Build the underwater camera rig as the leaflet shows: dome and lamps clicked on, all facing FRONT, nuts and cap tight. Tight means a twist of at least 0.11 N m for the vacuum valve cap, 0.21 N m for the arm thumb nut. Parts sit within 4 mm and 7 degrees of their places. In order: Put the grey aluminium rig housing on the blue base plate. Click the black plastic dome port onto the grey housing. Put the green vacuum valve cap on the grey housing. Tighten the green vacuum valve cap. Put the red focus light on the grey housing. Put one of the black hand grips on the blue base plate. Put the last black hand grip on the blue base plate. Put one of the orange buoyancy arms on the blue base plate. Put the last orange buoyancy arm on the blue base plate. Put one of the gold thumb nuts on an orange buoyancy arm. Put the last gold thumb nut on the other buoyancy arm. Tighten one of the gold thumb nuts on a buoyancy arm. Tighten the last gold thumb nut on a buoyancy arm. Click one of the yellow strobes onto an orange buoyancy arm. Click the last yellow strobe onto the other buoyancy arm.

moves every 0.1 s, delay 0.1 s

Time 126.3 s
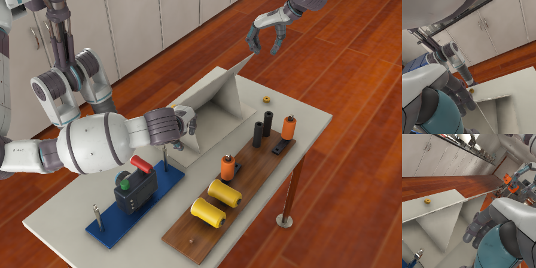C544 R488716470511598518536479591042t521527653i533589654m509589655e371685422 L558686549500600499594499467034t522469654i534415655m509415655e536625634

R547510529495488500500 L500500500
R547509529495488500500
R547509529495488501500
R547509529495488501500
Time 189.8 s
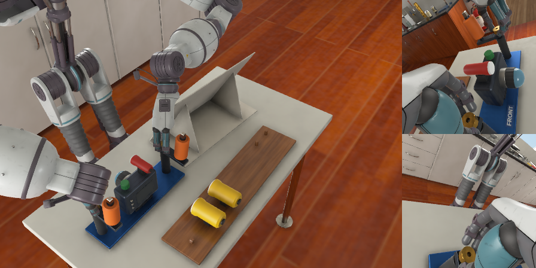C544 R426729418501600501467500594030t521533653i534583654m509583655e339625401 L472729478499600500493499600028t522466653i534419654m509418654e523678606

L500500500
hold
L500500500500500499500
hold
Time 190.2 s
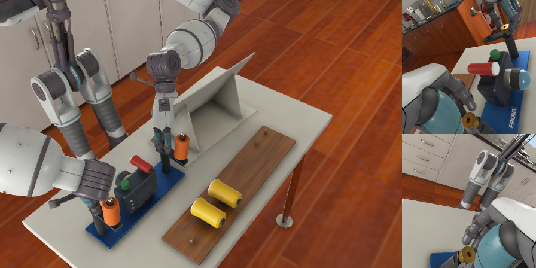C544 R426728418501600500463500593030t521533653i534583654m509583655e342625400 L472728478500600500488500599030t522467653i534417654m509417654e522681606

L500500500
Rt500502500i500499500m500498500 Lt500498500i500501500m500502500
R500500500500501500500t500505500i500496500m500495500 L500500500500501500500t500495500i500504500m500505500
R500501500500502500500 L500501500500502500500
R500501500500502500500t500499500i500496500m500495500 L500501500500503500500t500499500i500504500m500504500
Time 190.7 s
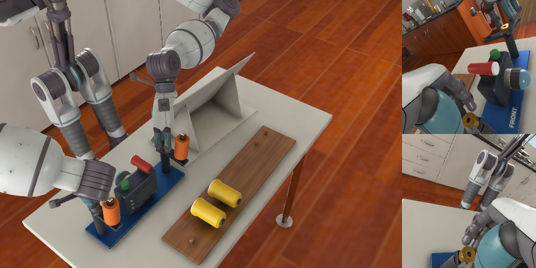C544 R426729418501600500463500593028t521534653i534582654m509582655e342625400 L472728478500600500488500599027t522466653i534418654m509419655e522681606

R500500500500502500500t500501500i500501500m500499500 Lt500499499i499499500m500500499
R500500500500503500500t502516496i499495498m499493497 L500500500500502500500t501484495i499505498m500506497
R500500500500505500500t503530490i498489496m499488494 L500500500500504500500t503471490i498511496m499512494
R499500500500512500500t502524493i499491498m499490496 L500500500500512500500t504464486i498516495m499517493
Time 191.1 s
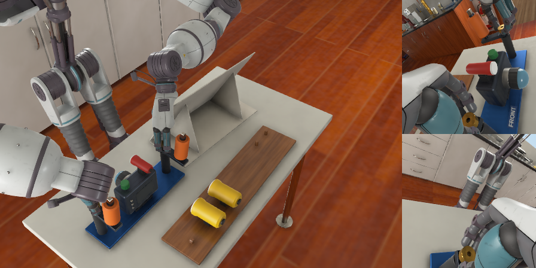C544 R426729418501600500467500594023t521535653i533579654m509578654e341625401 L472729478500600500492500600022t522464653i533421654m509422654e522680606

R499500501500521500500i499492498m499491496 L500500499500522500500t504464486i498516495
R499500501500531500500t503525491i499491497m499489495e472497505 L500500499500532500500
R499500501500538499500t504528490i498490496m499489495 L499500500501538500500t502467487i498513496
R500500501500541499500t505531489i498488496m500487495 L500500499500540501500t501470488i498511496m500513494
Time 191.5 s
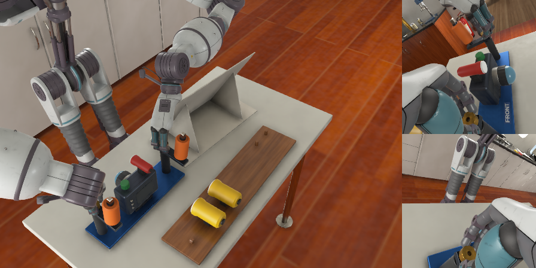C544 R426729418500600499493501600019t520537653i534577653m508576653e335625402 L472729478501600500519500598017t523461652i534424653m508424653e526673606

R499500501501541499500t505529490m500488496 L499500499500541501500t500474491i498510497m500511496
R499500501501541499500t505528491e461495511 L499500499500541501500t500477492i498508497m500510496e510474473
R500500501500541499500t506526491i498490497m499489496 L499500499501541501500t499480494i498507498m500508497
R500500501500541498500t506523493i498492498m499491496 L499500499501541501500t499482494i498506498m500507497
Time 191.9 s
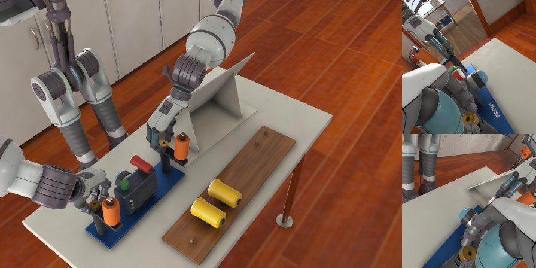C544 R426729418499600500547501588018t519538653i534576653m509576654e320624405 L472729478501600499568499573018t523461653i534423653m509423654e532661599

R499500501500539498500t505521494i498493498m500492497 L499500499501539501500t499483495
R499500501500535499500t504519494m500494497 L499500500501535500500i499506498
R500500501500532499500t504517495i499493498m500494498 L498500500501532500500t499482494i499507498m500508497e496497466
R500500501499530499500t504516496 L498500500501530500500t499480494
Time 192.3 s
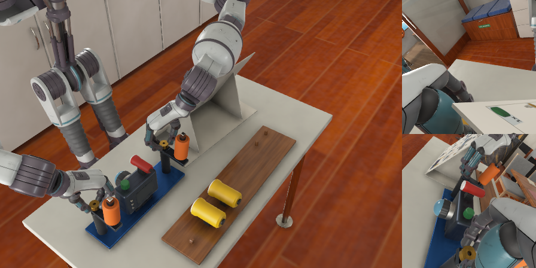C544 R426729418499600500586501552018t520538653i534577654m509576654e307622410 L472729478501600499596500528019t523462653i533423654m509423654e531659586

R500500501499527499500 L498500500501528500500t499479493m500509496
R500500501500519499500t504517495 L498500500501520500500t499478493i499508498
R500500501500510499500 L498500500501510500500
hold
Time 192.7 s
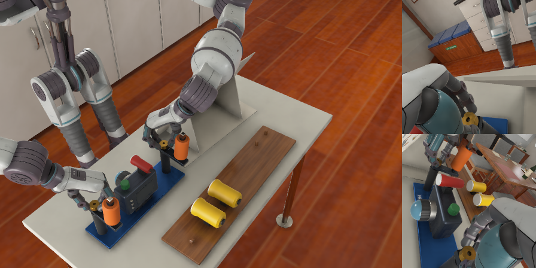C544 R426729418500600500598500518019t520537653i534577654m508576654e301622413 L472729478500600499600500492018t522462653i534423654m509423654e529658576

Rt504516496 Li498507498
hold
Lt499480494m500508497
hold
Rt503512497i499496499m500496499 Lt499486496i499505499m500506498
R501500501500499500500t501503500i500499500m500499500 L498500500500499500500t500496499i500501500m500502500
